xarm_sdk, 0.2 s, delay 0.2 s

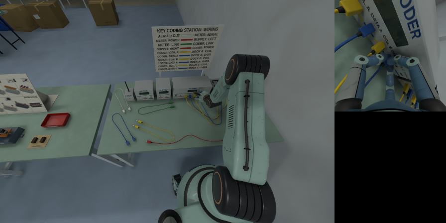R 622 -199 53, 79 -5 -61, 24 -89 39, 4, tips 0 -15 144, 0 0 137, -13 7 145. Base. Head -11 56. Camera 38 196 767, 54 -11 -83, -19 -98 0
arm.set_servo_cartesian([621.9, -198.9, 53.1, 147.0, -43.6, 39.5])
arm.set_gripper_position(23)
arm.move_thumb(0.0, -14.8, 144.2)
arm.move_index(0.0, 0.0, 136.7)
arm.move_middle(-13.2, 7.1, 144.7)
base.move(0.0, 0.0, 0.0)
head.move(-11.2, 56.3)

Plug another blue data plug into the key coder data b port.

arm.set_servo_cartesian([618.6, -198.4, 53.1, 147.7, -43.1, 39.1])
arm.set_gripper_position(54)
arm.move_thumb(0.0, 7.3, 130.6)
arm.move_index(-9.0, -5.0, 130.7)
arm.move_middle(13.8, -12.9, 121.7)
base.move(0.1, 0.0, 0.0)
